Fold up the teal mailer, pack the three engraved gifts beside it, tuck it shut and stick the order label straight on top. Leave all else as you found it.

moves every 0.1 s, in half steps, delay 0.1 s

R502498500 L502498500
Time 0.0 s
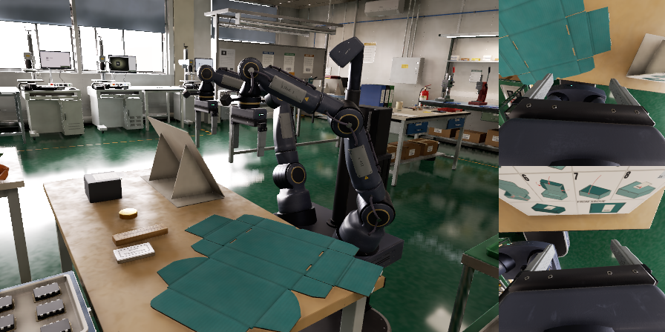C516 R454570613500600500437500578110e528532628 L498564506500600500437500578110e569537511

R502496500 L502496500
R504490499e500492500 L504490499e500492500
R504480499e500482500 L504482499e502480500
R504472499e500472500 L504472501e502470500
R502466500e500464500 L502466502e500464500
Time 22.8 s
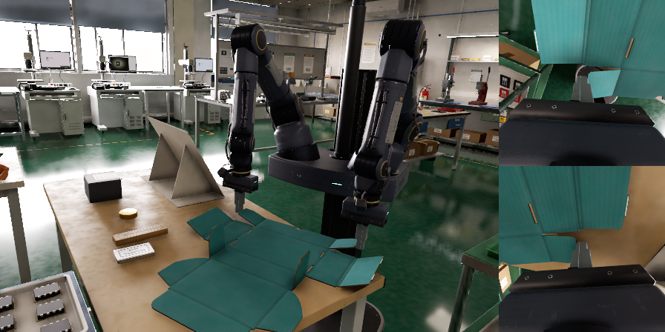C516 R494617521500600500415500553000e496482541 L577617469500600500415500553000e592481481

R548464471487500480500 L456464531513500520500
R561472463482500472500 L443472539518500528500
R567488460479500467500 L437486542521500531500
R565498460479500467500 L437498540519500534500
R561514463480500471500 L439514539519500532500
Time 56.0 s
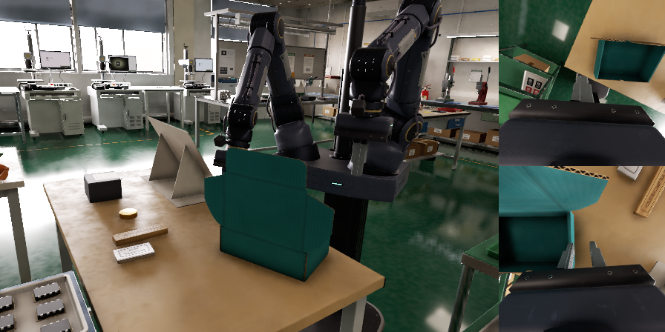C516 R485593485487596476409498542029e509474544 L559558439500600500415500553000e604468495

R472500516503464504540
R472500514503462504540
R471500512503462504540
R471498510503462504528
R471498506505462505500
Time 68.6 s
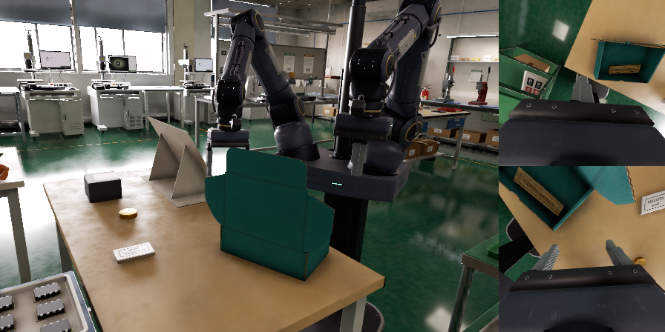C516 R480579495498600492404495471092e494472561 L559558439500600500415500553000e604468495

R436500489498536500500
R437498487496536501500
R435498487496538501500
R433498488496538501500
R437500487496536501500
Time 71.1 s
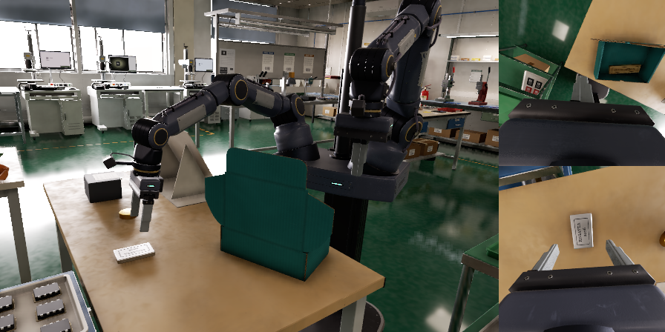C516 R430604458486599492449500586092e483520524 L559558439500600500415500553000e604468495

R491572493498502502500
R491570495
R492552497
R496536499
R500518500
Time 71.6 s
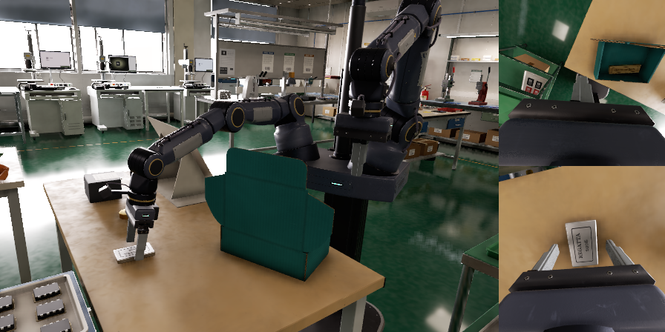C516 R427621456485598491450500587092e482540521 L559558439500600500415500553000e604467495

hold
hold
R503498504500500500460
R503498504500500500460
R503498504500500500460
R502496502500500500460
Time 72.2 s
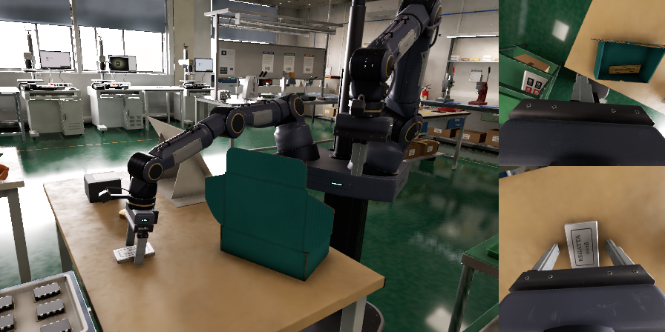C516 R427623456485599492450500587090e482544521 L559558439500600500415500553000e604467495

R503496504500500500460
R503498504500500500460
R503494504500500500490
R507470505500500500490
R511440508500500500490
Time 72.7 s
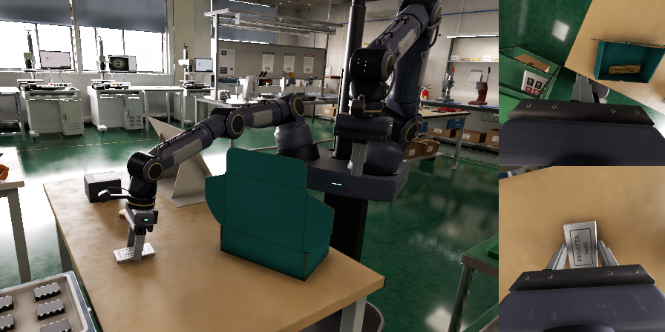C516 R427623456485599492450500587057e482545521 L559558439500600500415500553000e604467495

R514418510
R516408512
R516404512
R516416510
R511444506
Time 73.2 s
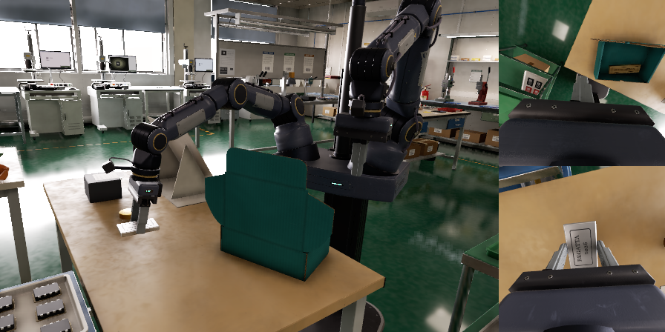C516 R430603458485598492450500587057e483521523 L559558439500600500415500553000e604467495

hold
hold
hold
R519496530498496500500
R539492559498492500500
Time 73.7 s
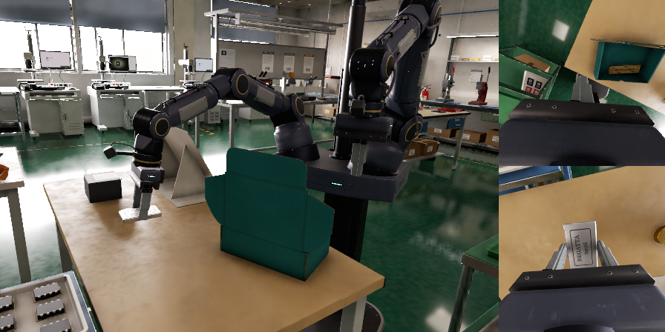C516 R431596458485599492450500587057e484516524 L559558439500600500415500553000e604468495

R552488575500490500500
R557492583502488500500
R560494592502488500500
R563494596500488500500
R567494595500486498500
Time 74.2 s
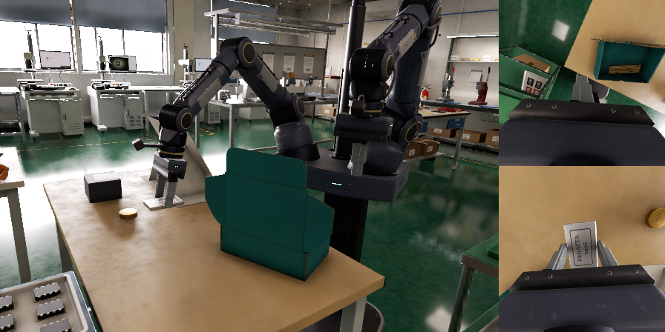C516 R444595478485598490442500581057e489491537 L559558439500600500415500553000e604468495

R570494589502486498500
R576494576502486500500
R592496549502486500500
R606496523502486500500
R609498502502488500500
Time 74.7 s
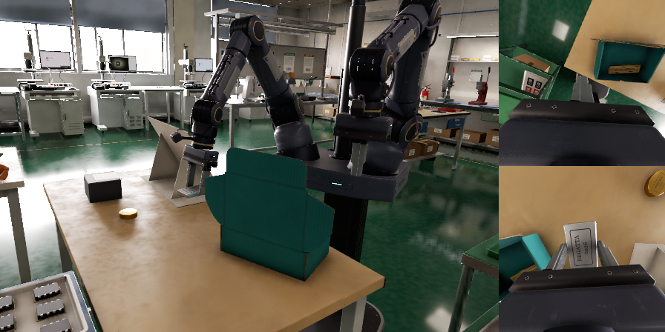C516 R464593498487598488432500573057e496476550 L559558439500600500415500553000e604468495

R613498496500488500500
R615498495500486498500
R612498494500486498500
R608500490500486500500
R601500475500486500500
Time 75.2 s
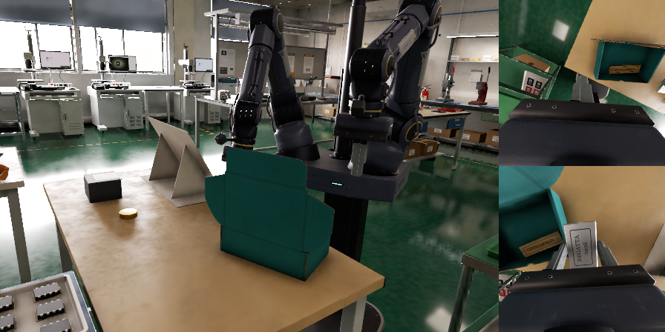C516 R493593497489598486423500564057e511470548 L559558439500600500415500553000e604468495

R585500449500486500500
R570500423500488500500
R559502408500488498500
R552502403500490498500
R548500402
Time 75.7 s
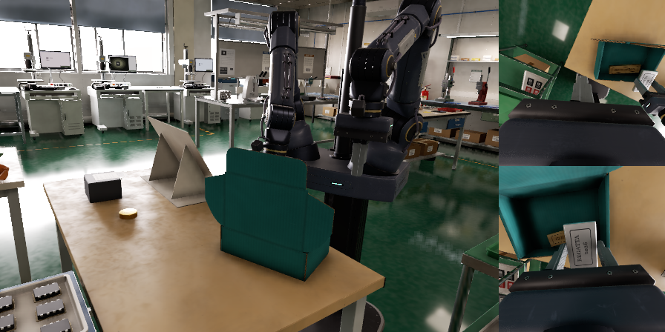C516 R515594482490599486416500555057e523474538 L559558439500600500415500553000e604468495

R549502406
R549508408
R544526417
R529562447
R513592476
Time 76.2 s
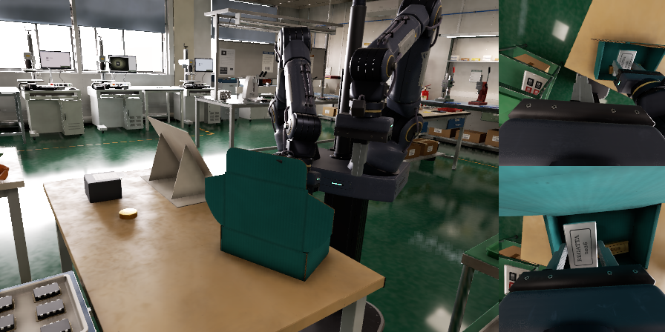C516 R528597456491599486415500553057e530487523 L559558439499600500415500553000e604468495

R501608494
R498596500
R499562504
R499532504498500500510
R499512504500500500508
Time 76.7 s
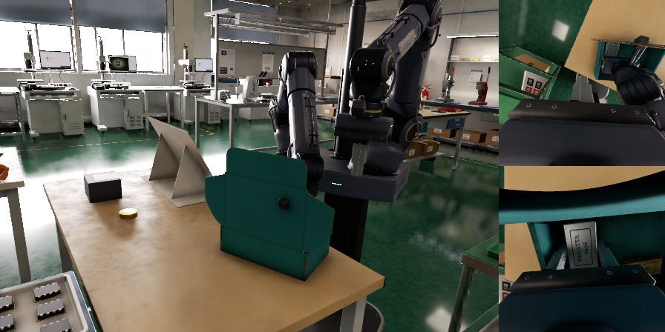C516 R530620452491599486415500553057e533503513 L559558438499600500415500553000e604468495

R499502504500500500500
hold
R498482502
R500442502
R500406502
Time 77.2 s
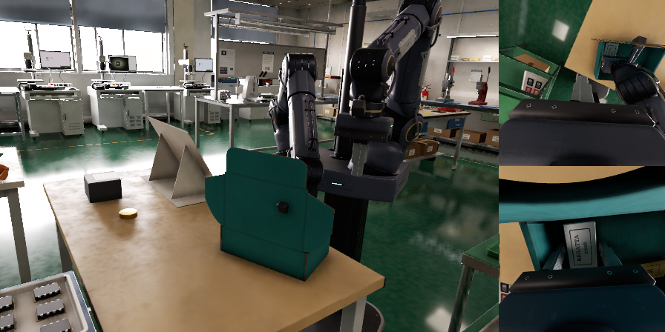C516 R530621453491599485415500553065e533503512 L559558438499600500415499553000e604468495

R499390504
R488398516
R463420540
R441446563
R428476575500498500500
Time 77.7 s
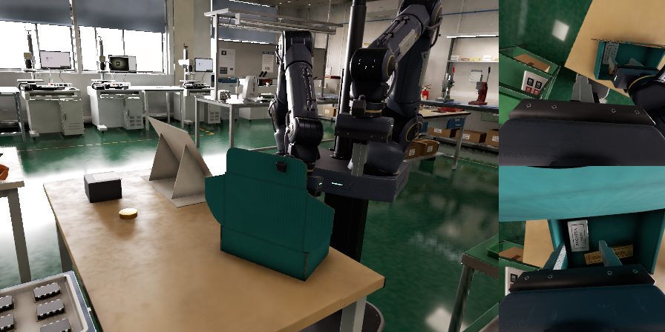C516 R526596456491598485415500553065e529486524 L560558438499600500415499553000e604468495

R423494580500498500525
R419500581
R414500577502498500500
R409500568
R405500556500498500500
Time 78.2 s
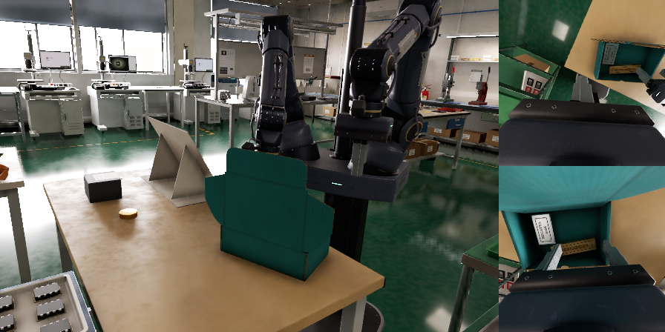C516 R505593477492598485414500551088e516476537 L559558439499600500415499553000e604468495

R398500547
R397500541500498502500
R395500540
R397498540500498500500
R393498540
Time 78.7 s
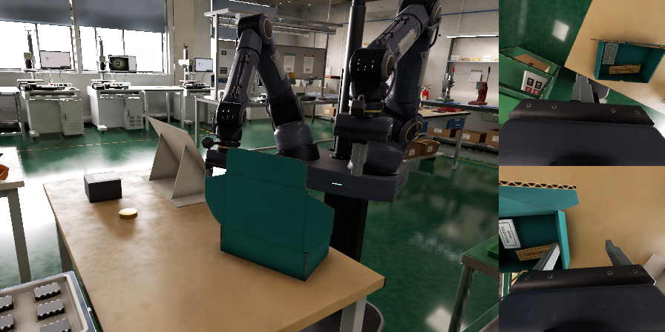C516 R478594489492598485413500550090e499476547 L559558439499600500415500553000e604468495

R397498540500498500500
R397498540
R395498540500498502500
R397500541
R398500545500498500500
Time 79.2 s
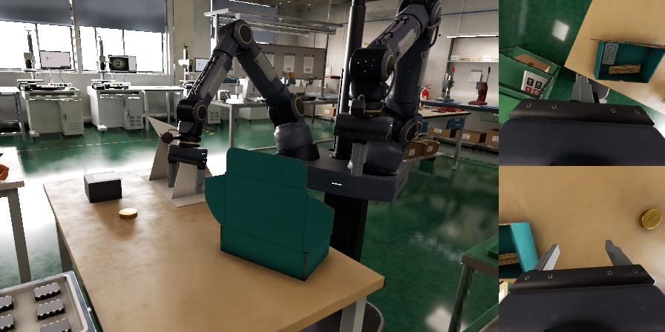C516 R449593499492599485412500548090e484481556 L559558439500600500415500553000e604468495

R402502547
R400504549
R403504553500498502500
R403504555
R405504554498498500500
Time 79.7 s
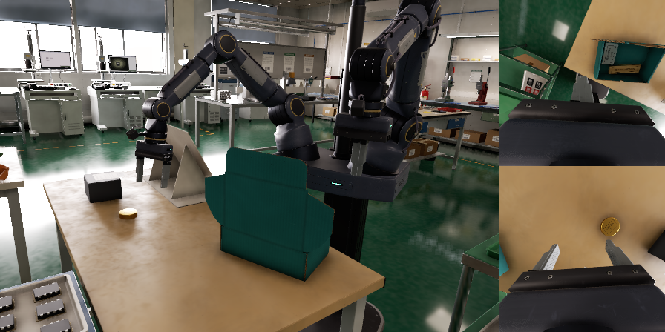C516 R422594512492599485411500547090e472489564 L559558439500600500415500553000e604468495

R420504546
R457502526
R489498508500500502500
hold
hold
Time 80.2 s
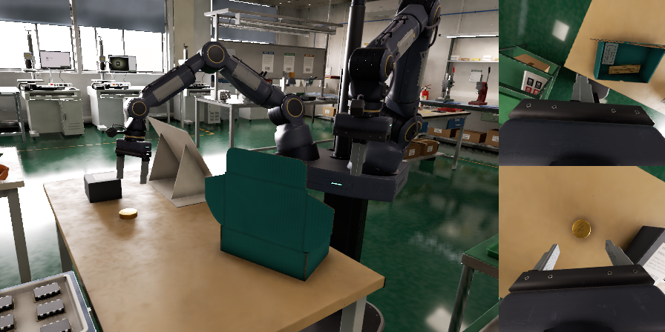C516 R405596521493598484411501545090e465497568 L559558439500600500415500553000e604468495

hold
hold
R502498500
R502496498
hold
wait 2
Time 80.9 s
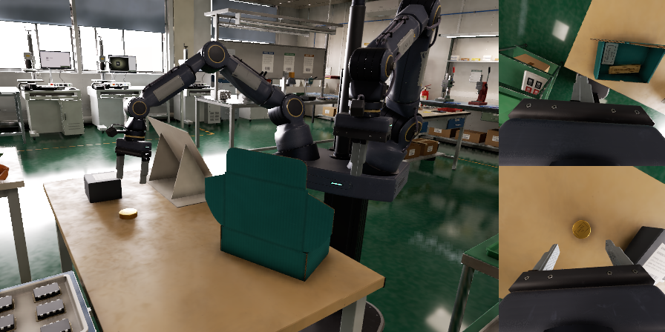C516 R405595521492598484411500546090e465496568 L559558439500600500415500553000e604468495

R501530496
R501562490
R498574488
R496574488
R496570488
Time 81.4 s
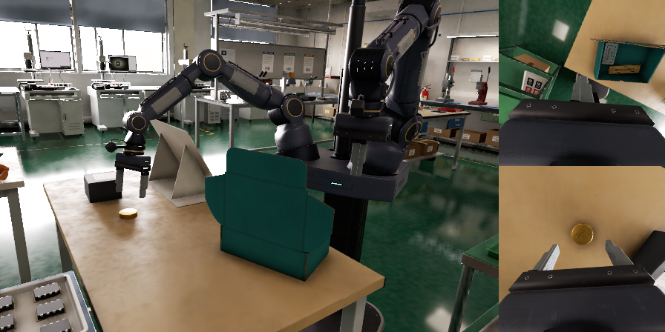C516 R405608519493599485411500546090e462503565 L559558439500600500415500553000e604468495

R496570488
R499556492
R499534496
R500514498
R502504500
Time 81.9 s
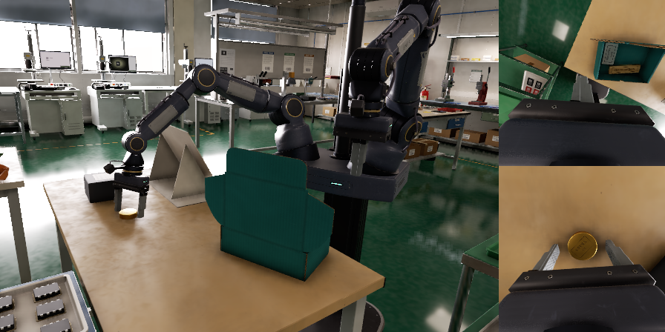C516 R403623516492599485411500546090e458515561 L559558439500600500415500553000e604468495

hold
R502496500500500500460
R502496500500500500460
R502498500500500500460
R502498502500500500460
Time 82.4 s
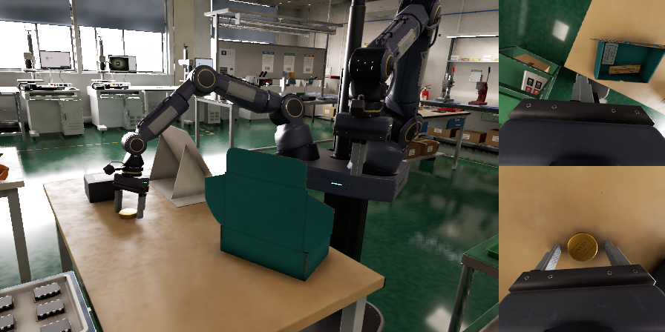C516 R403623516492598484411500546071e458516561 L559558439500600500415500553000e604468495

R502498502500500500460
R502498502500500500460
R502494502500500500490
R505470505500500500490
R507440509500500500490
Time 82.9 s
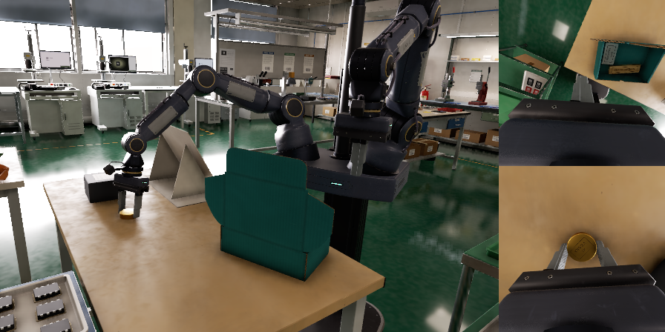C516 R404623516493599485411501546054e458516561 L559558439500600500415500553000e604468495

R508416513
R508406515
R508402515
R510412513
R507440509
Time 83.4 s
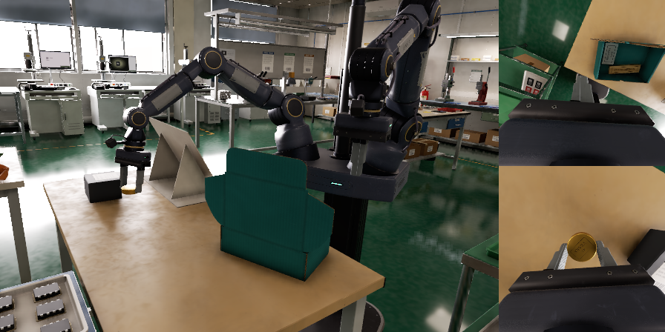C516 R405601520493599485411500546054e463501566 L559558439500600500415500553000e604468495

hold
hold
hold
R540492480
R579486460500502502500
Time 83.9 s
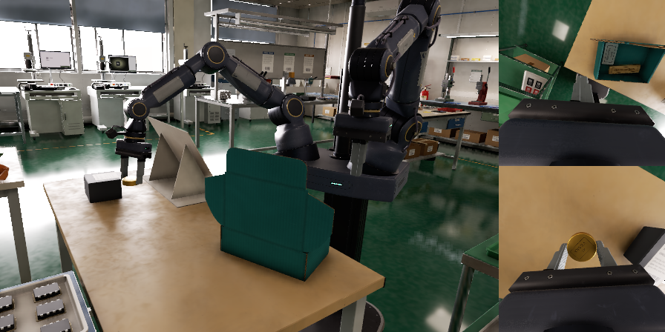C516 R406596520493599485411501546054e465497567 L559558439500600500415500553000e604468495

R599484447
R598486449500502500500
R597490455500504498500
R599490461
R600492465500502500500
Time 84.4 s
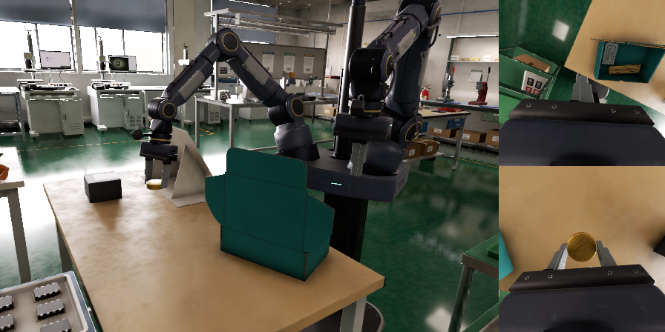C516 R431594507492599485412500548054e475487562 L559558439500600500415500553000e604468495

R603496469500502500500
R599496471500502500500
R603496471500502500500
R601496471500502500500
R601496473500502500500
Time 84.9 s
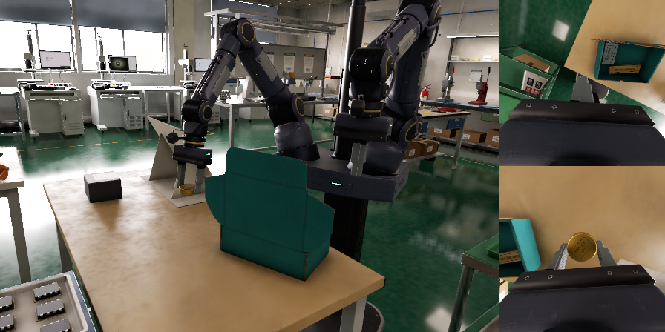C516 R458594499491599485413500550054e487479556 L559558439500600500415500553000e604468495

R601496471500502498500
R603498469500502498500
R593498460500502500500
R585498447500504500500
R579500432
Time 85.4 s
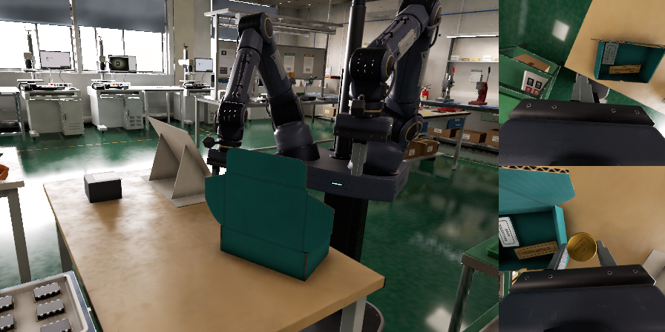C516 R484594489491599486414500552054e501475547 L559558439500600500415500553000e604468495

R572502425
R564510426
R560522430
R543554451
R519582479
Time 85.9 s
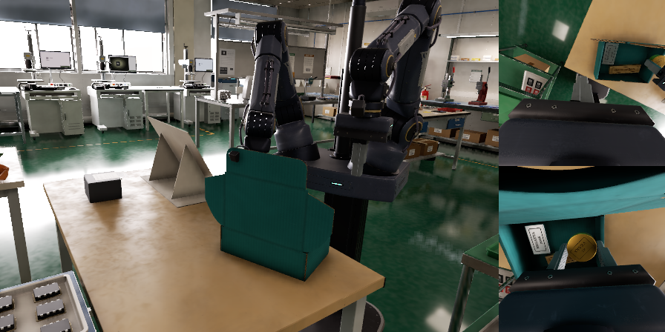C516 R502598469491599486415500552054e513481532 L559558439500600500415500553000e604468495

R504598497498500500500
R498598502
R499570504
R499540504500500500510
R498514502498500500508
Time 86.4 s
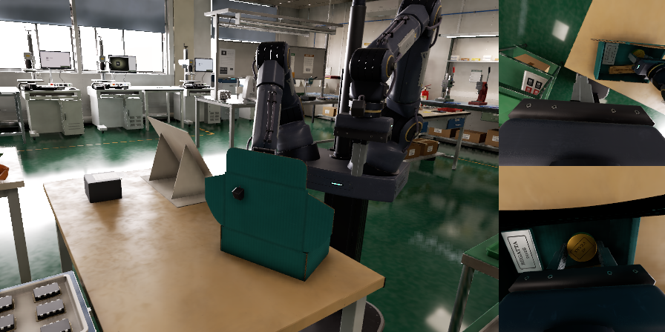C516 R503621468491599485415500552054e515496519 L559558438500600500415500553000e604468495

hold
hold
R500492502
R500456502
R500414502
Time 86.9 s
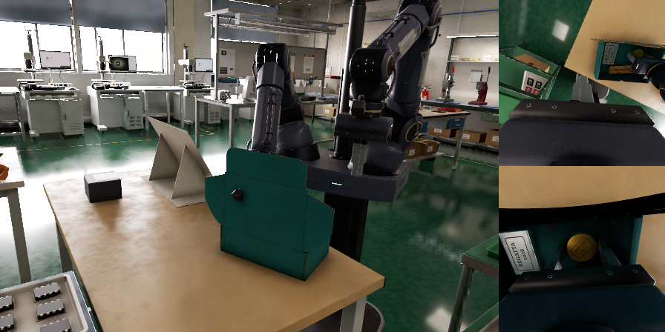C516 R503621468491598485415500552062e515497518 L559558439500600500415500553000e604468495

R501392504502500500500e494436553
R501394510504500499500e490440556
R502412538506500497500
R498440569509500495460
R479468588511500494460
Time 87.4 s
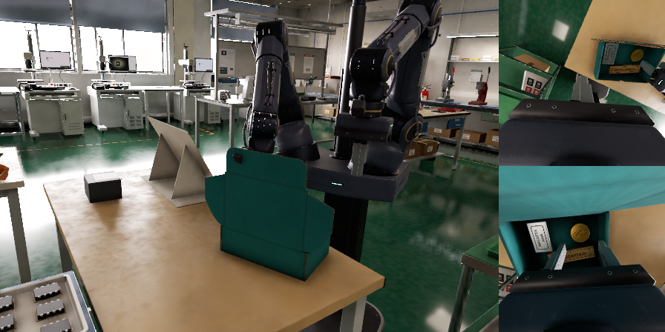C516 R503596473493599488415500552062e513482532 L559558438500600500415500553000e604468495

R455490590509500495460
R427492578509500495460
R413484551509500495460
R404470520511500494500
R409462499509500495500
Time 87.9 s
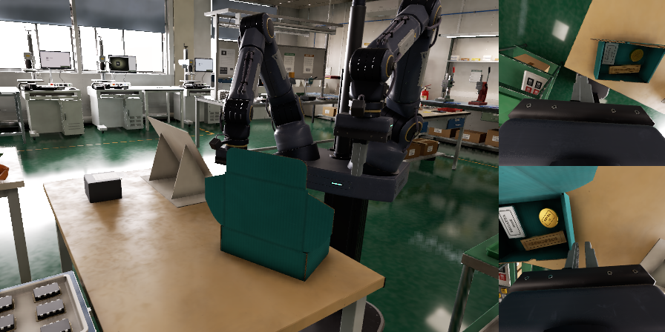C516 R486591491498600496415500552004e502475546 L559558439500600500415500553000e604468495

R442472492505500495500
hold
hold
R502498502
L496496501
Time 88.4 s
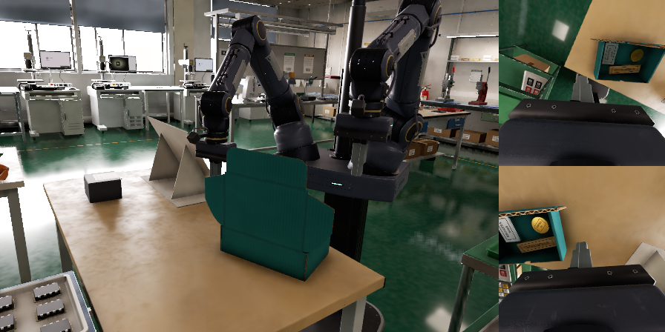C516 R476587490501600500415501552000e496478547 L559558439500600500415500553000e604468495

L466478491
L437458481
L422450479
L416452482
L415468498500498500500
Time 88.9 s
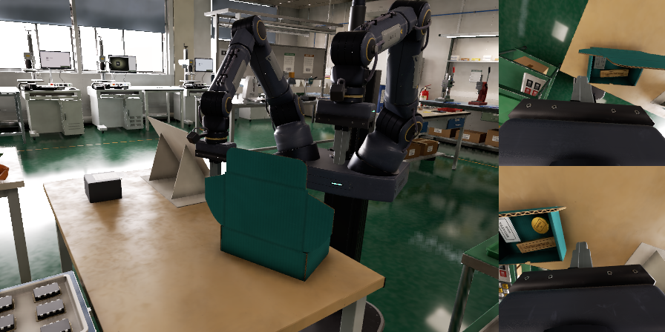C516 R476587490501600500415501552000e496478547 L546550434500600500415500553000e597471493

L413486515
L415504525
L427516527
L461516522
L490510518
